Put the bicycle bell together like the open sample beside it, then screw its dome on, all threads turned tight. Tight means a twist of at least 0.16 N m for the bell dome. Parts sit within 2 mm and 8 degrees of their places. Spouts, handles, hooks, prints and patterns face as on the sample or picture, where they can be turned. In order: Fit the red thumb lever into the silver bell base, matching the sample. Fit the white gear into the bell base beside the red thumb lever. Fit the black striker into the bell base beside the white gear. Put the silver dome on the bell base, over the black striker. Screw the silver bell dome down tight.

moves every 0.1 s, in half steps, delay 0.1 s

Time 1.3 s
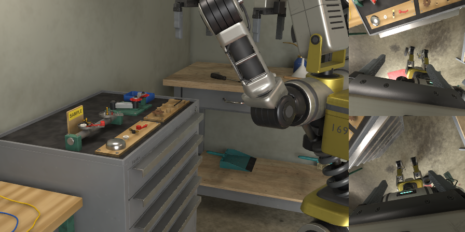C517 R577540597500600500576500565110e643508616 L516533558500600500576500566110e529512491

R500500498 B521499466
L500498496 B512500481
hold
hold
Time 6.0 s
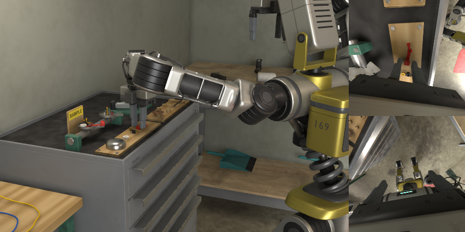C517 R578540606500600500581500559110e645508621 L473609572500600500582500442026e490550502

hold
L500500500500498500500
hold
hold
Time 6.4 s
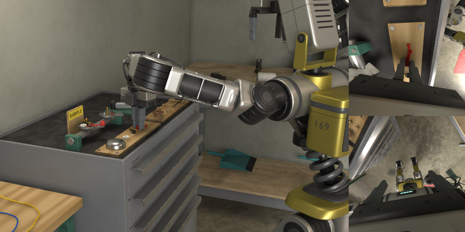C517 R578540606500600500581500559110e645508621 L473609572500600500582500443013e490550502

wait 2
L500492500
L500482500500498500500
L498460500500492500500
L498440502500484500500
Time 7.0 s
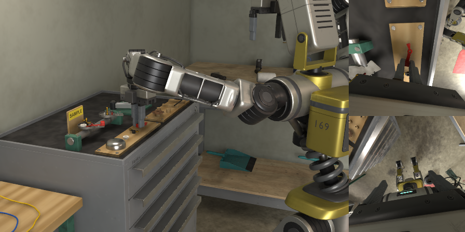C517 R578540606500600500581500559110e645508621 L473607572500600500583500444013e490550502

L496432504500474500500
L494438503500468500500
L491456505500464500500
L491474505500462500500
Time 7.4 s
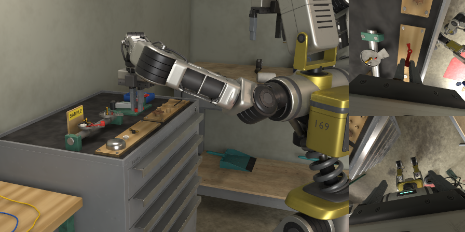C517 R578540606500600500581500559110e645508621 L472593572500600500592500462013e492544503

L492490503500462500500
L492498503500462500500
L491500505500462500500
L491500505500462500500
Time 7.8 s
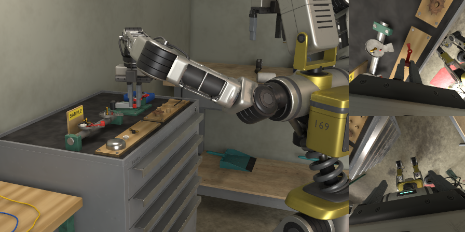C517 R578540606500600500581500559110e645508621 L470591573500600500599500489013e492542505

L491500505500462500500
L492500503500462500500
L494500503500462500500
L493500505500462500500
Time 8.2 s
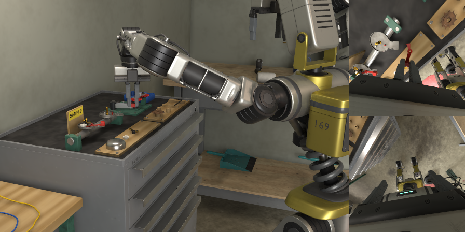C517 R578540606500600500581500559110e645508621 L468591574500600500598500518013e493540506

L491500505500462500500e497500508
L491500505500464500500
L492500503500464500500
L494500503500462500500
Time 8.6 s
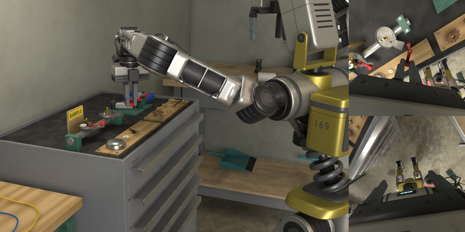C517 R578540606500600500581500559110e645507621 L467591575500600500590500544013e493540508

L491500505500462500500
L491500505500462500500
L491500505500462500500
L492500503500462500500
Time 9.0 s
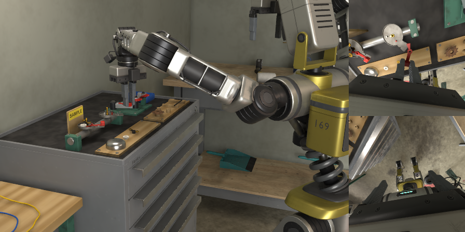C517 R578540606500600500581500559110e645508621 L465591576500600500573500568013e493538510

L494500503500462500500
L494500503500462500500
L491500505500462500500
L491500505500462500500
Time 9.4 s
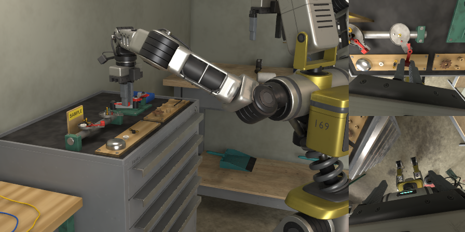C517 R578540606500600500581500559110e645508621 L463591577500600500551500586013e494537511

L491500505500464500500
L492500503500464500500
L492500503500462500500
L493500505500462500500
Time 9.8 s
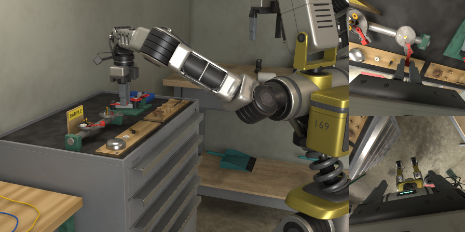C517 R578540606500600500581500559110e645508621 L462591578500600500526500597013e494536513

L493500505500462500500
L492500503500462500500
L492500503500466500500
L493500505500468500500
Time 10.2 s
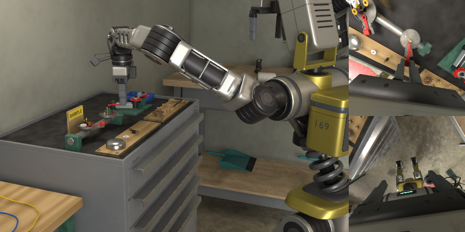C517 R578540606500600500581500559110e645508621 L460591579500600500498500600013e495534516

L494500503500472502500
L496500502500478500500
L498500502500484500500
L498500502500488500500
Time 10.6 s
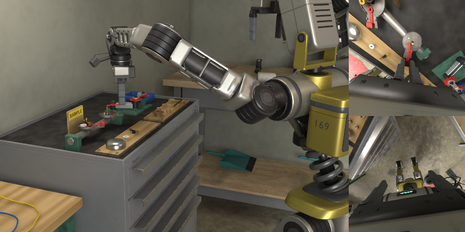C517 R578540606500600500581500559110e645508621 L459591580500600500479500598013e495533517

hold
L500500500500498500500
hold
hold
hold
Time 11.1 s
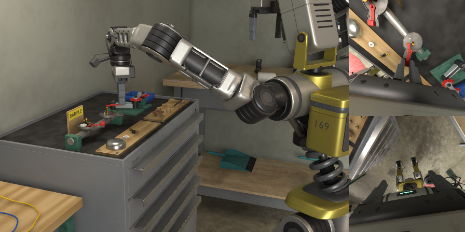C517 R578540606500600500581500559110e645508621 L459591580500600500475500597013e495533518

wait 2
L500504500500498500500
L500510500
L500520500500498500500
L500526500
L500526500
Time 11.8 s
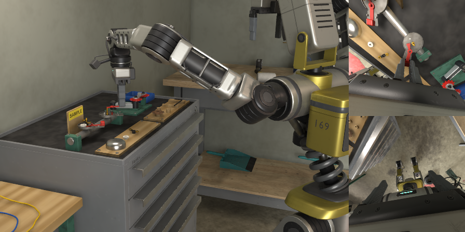C517 R578540606500600500581500559110e645508621 L459593580500600500473500596013e495534518

L500522500
L500518500
L500512500
L500512500
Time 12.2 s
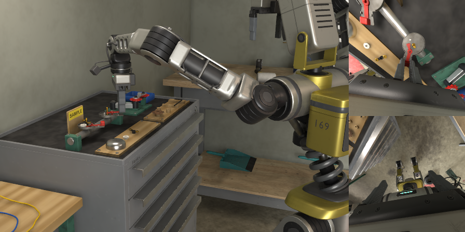C517 R578540606500600500581500559110e645507621 L458598580499600500473500596013e494535517

hold
hold
hold
L502500500500500500510
hold
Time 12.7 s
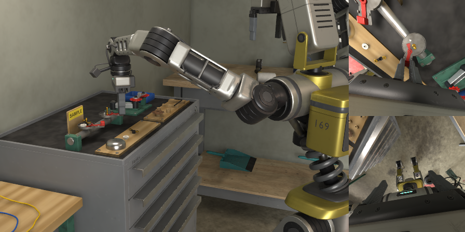C517 R578540606500600500581500559110e645508621 L458599580500600500473500596013e494536517

L500500500
hold
L500496500
L500486500
L500478498500498500500
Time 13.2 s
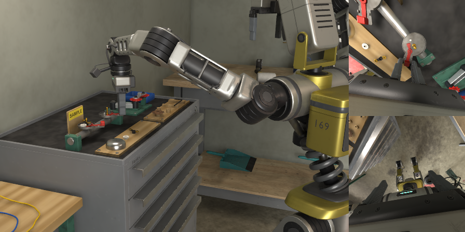C517 R578540606500600500581500559110e645508621 L459599580500600500473500596023e494536517

L503478492500496500500
L506486477500488500507
L509496457500478500500
L512506441500470500500
